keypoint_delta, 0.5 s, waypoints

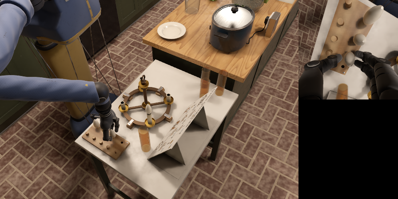R -280 1192 773, 0 100 0, 24 0 97, 35, tips 0 -29 177, 15 28 178, -15 29 178. Base. Camera 1255, -5 77 64, 100 7 0

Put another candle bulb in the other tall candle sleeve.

R499506501504499506501499493t500505500i500496500m500495500 B500500500
